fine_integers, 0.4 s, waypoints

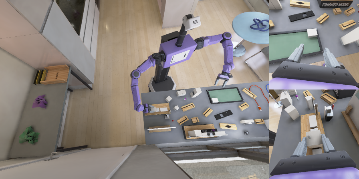R 507 -458 86, 20 71 -67, 96 -27 0, 49. L 527 325 140, 55 -38 -74, -58 -82 0, 69. Base. Camera 741 -630 1347, -39 5 -92, 33 94 -9
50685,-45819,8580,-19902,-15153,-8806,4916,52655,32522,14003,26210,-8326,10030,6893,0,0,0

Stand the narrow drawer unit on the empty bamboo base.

50725,-45809,7643,-19847,-15028,-8807,3917,52664,32541,13992,26147,-8339,10103,6893,-14,1,5
